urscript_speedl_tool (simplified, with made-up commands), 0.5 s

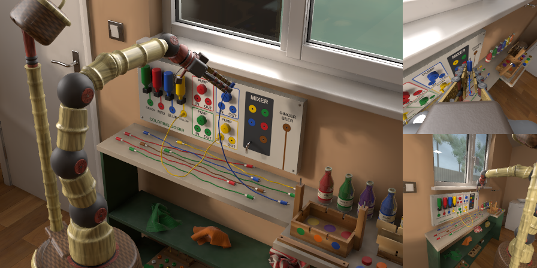R 95 925 1946, 76 64 13, 23 -7 -97, 13. Base. Camera 1346, 0 50 87, 100 0 0

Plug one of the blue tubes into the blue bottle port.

speedl(in_tool([-0.175, -0.151, -0.015, 0.31, -0.19, -0.31]), a=5)
rq_move(234)
set_base([0.000, 0.000, 0.000])
